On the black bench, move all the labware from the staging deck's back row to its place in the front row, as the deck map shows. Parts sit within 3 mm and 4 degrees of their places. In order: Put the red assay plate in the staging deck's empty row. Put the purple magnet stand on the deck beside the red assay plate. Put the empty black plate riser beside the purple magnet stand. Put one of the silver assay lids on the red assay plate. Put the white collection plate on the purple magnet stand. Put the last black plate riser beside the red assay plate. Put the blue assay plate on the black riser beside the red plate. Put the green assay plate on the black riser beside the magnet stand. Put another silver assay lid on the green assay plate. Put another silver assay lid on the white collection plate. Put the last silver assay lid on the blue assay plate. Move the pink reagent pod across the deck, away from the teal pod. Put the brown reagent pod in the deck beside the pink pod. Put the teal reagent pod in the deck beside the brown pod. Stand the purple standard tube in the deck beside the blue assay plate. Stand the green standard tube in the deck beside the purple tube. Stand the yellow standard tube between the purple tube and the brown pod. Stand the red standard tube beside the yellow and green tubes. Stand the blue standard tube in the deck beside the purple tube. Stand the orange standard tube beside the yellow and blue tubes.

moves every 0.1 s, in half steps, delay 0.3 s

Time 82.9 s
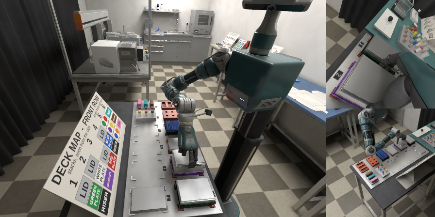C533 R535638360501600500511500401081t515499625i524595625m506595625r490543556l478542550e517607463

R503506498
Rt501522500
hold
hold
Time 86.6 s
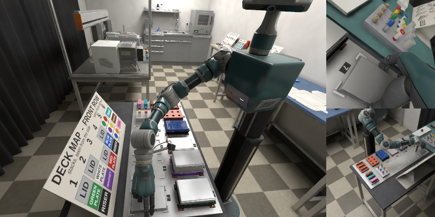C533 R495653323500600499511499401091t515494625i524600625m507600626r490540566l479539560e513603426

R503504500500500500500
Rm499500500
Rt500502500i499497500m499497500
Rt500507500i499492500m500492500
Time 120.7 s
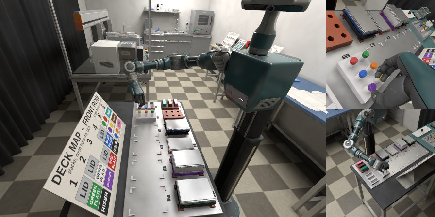C533 R470634457502600500552499415025t515527624i524566625m506566625r490540566l479540560e529579505

R502508499500498503500
R502516499
R502522499
R502520499t500504499i500498500m500498500
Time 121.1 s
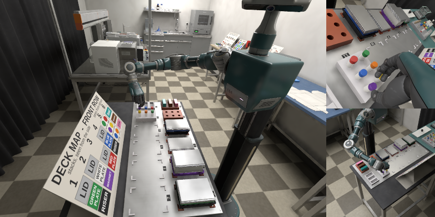C533 R470634457501600500552499415025t515526625i524567625m506567625r490540566l479540560e529579505

R504518499t500507499i500492500m500492500
R504512499t500506500i500490500m500495500
R503508498i500495500m500495500
Rt500503500i500497500m500496500
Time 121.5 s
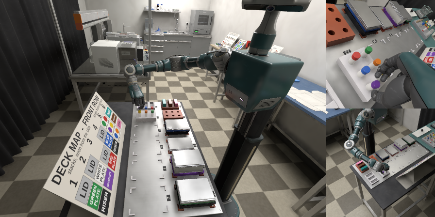C533 R470638457500600499553499415022t515528624i524565625m506565625r490540566l479540560e529581504

Rm500499500r500500499
Rt501507498i499497499m500498499r500500497l500500498
R503500500t501512496i499495498m500496498
R503498500m500495497r500500497l501500497
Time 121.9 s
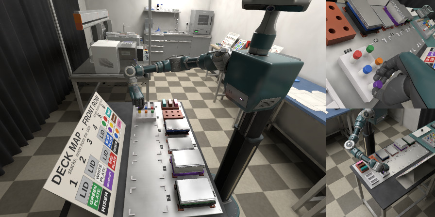C533 R470640457500600499553499415011t515532625i524558626m506559626r490540566l479540560e529581504

R503486498t501510497i499494498m500494498r500500497
R503468498t500509497r500500497l501501498
R503440498r500500497l500500498
R506416498r500500497l500500498
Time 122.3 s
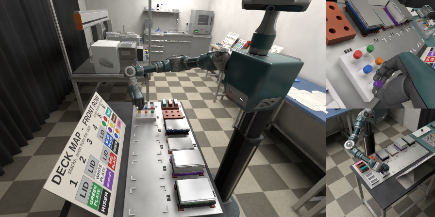C533 R470640457500600500553499415009t515534624i524558625m506560625r490540563l479540557e529581504

R520402497
R543406494r500501497l500501498
R573432493
R599464491t502512496m499494497l500501498
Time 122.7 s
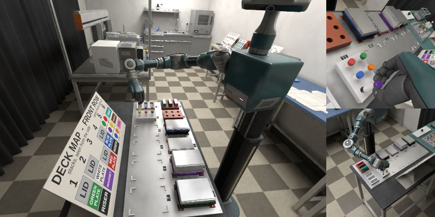C533 R470627457500600500553500415009t515534624i524557625m507559625r490540559l479540554e529578505

R613486488t502513496i499494498m499493497r500501499l500501498
R615494488t502514496
R615498488r499502499
R615502488i498493498
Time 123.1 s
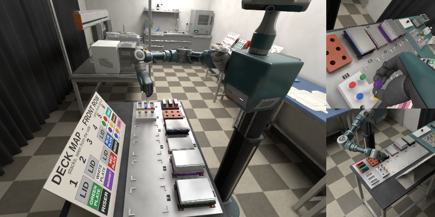C533 R486615455500600500553500415009t515534624i524557625m506559625r490541557l478541552e538570514

R613514488
R605528488
R582554491
R555574495
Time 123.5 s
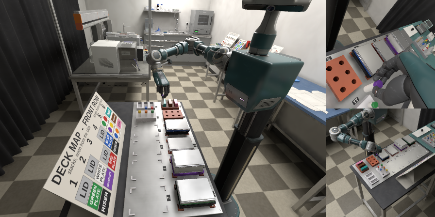C533 R509615453500600500553500415008t515534624i524557625m506559625r490543556l478542551e553555522

R528574496
R510556497
R505530496
Rt501508498i499495499m500495498
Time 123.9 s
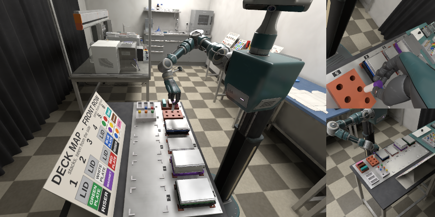C533 R525626452500600500553500415008t515534624i524557626m506559625r490543556l478542551e559544524

hold
hold
R500502500498500497500i499496498
R501508502496500495500m500496498
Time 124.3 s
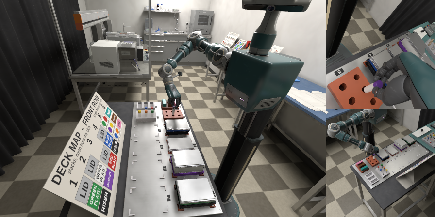C533 R525632452500600499553499415009t515534624i524557626m506559625r490543556l478542551e558547524

R503514500496500495500t501508497i499497498
R503520498t501508498
R503524498t501509498i499496499m500495498
R502528499
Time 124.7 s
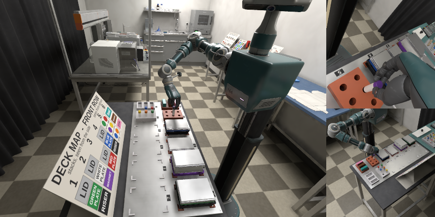C533 R525633452503600498553497415009t515534624i524557625m506559625r490543556l478542551e557548524

R502524499t501510497
R502518499i499495498
R503508498t501509497
hold
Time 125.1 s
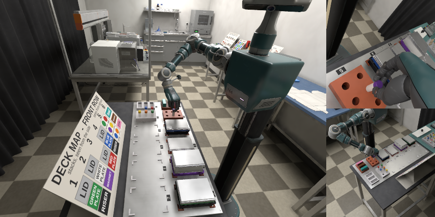C533 R525638452503600497552496415009t515534624i524557626m506559625r490543556l478542551e556551523

Rt501511496i499494498m500494497
Rt502513496m499493497
Rt501510497i499495499m500495498
R502500499t500503499i499498499m500498499
R502498499t500499500i500501500m500501500
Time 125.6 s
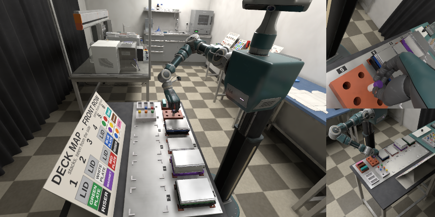C533 R525640452503600497552496415009t515534624i524557625m506559625r490543556l478542551e555552523

Rt500499500i500502500m500502500
R502492499t500498500i500502500m500502500
R502472499t500498500i500502500m500502500
R496448498t500494500i500507500m500505500r500499501l500499501
R472436494501500502500t500496500i500507500m500505500r501497503
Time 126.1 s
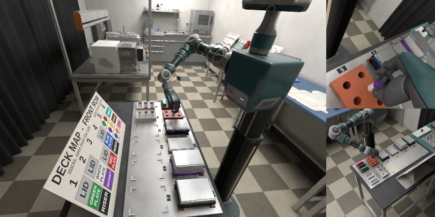C533 R525640452503600497552496415012t515532624i524559626m506561625r490543556l478542551e555552523

R441440490r500498506l501498505
R410462489501500502500r500499504l501499503
R393486487503500500500i500501500r500500503l501498503
R386508485504500502500r500500502l500499504e430588466
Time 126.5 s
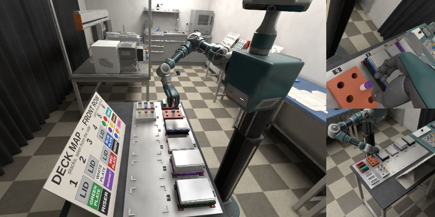C533 R521630452502600498553497415023t515527624i524565625m506566625r490540558l478541552e557549524

R396522485r500500502
R426532490502500503500r500500502
R462538494r500500502l501500502
R488526497r500500502
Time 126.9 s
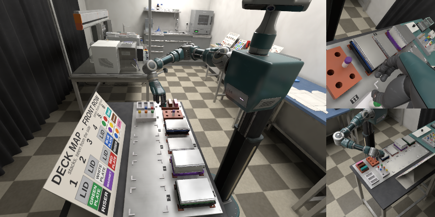C533 R499628449502600499553498415024t515527624i524567625m506567625r490540563l478539557e546564519

R499510498r500500502
hold
R502500499
hold
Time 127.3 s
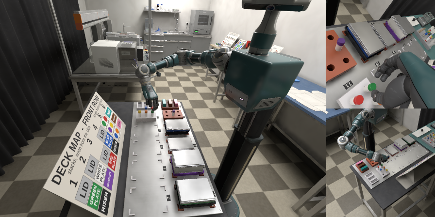C533 R491634448501600500553499415024t515527624i524567625m506567625r490540565l479539560e539572514

R502508499
R502516499501502502500
R504522499
R504522499t500502500i500497500m500498500
R503518498t500507500i500495500m500492500
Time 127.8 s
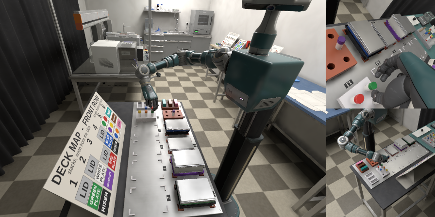C533 R491635448501600500552500415024t515527624i524567625m506567625r490540566l479539560e539573514

R502514499t500509500i500495500m500495500
R502508499t500504500i500494500m500495500
Rt500503500i500494500m500496500
Rt501502499i499498499m500498499
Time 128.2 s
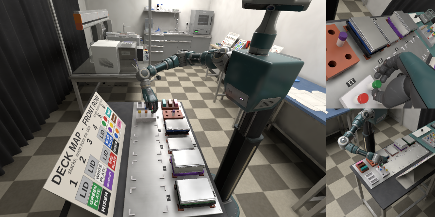C533 R491639448500600500552500414016t515531624i524563626m506562625r490540566l479539560e539574514

Rt501509497i499498498m500497498r500501498l500501498
Rt502514495i499496497m500496497r500500497l501500497
Ri499494498r500500497l501500497
R503488498i499493498m500495498r500500497l501500497
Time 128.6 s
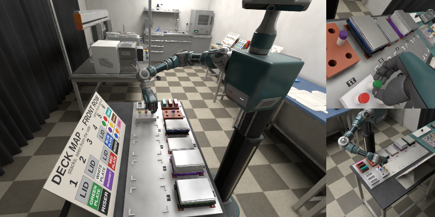C533 R491640448500600500552500415011t515533624i524560626m506559625r490540566l479539560e539574513

R503474498t501509498i499494499r500500497
R503452498r500500497l500500498
R506438498r500500497l500500498
R528436501m499496499l500500498
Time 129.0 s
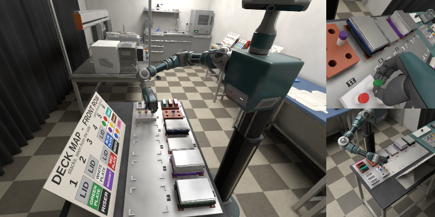C533 R491639448500600500552500414009t515536623i524561625m507559624r490540562l479539556e539574514

R554444504r500501497l500501498
R579466507
R590488508
R587514508t500510497i499494498m500496498r499501499l500501499
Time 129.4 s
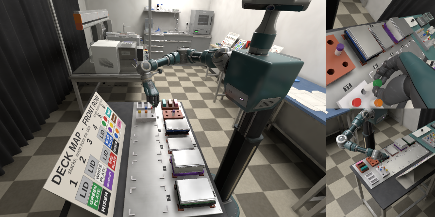C533 R494627449500600500552500415009t515535624i524560626m506559625r490540559l479539553e541570516

R572530504t500511496m500495498
R544538501i499493498r500501499l500501499
R518536501t501513496i498492498m500494498r500502499l500501499
R504522499
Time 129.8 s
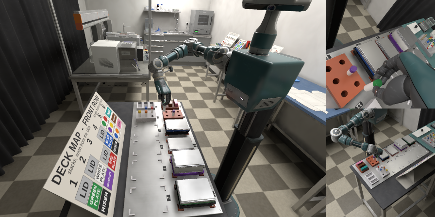C533 R511626451500600500552501414009t515536624i524560625m506559625r490541557l479541552e551557522

R502508499
hold
hold
R502502499499500496500
